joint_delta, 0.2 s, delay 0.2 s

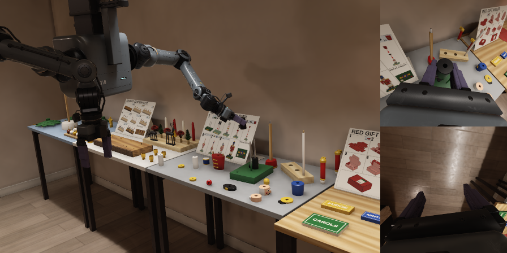R joints -28 110 14 125 -68 6 134, 349 -416 1160, 0 0 -100, 0 100 0, 94. L joints 37 84 -80 115 9 -59 -75, 472 520 1073, 68 48 -55, 57 -82 0, 35. Torso joints 611. Base. Camera 1230 -1268 1532, -50 83 -23, 86 50 -7

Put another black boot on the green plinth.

R501499499500499500499500 L502339681356066382824490 B500500500
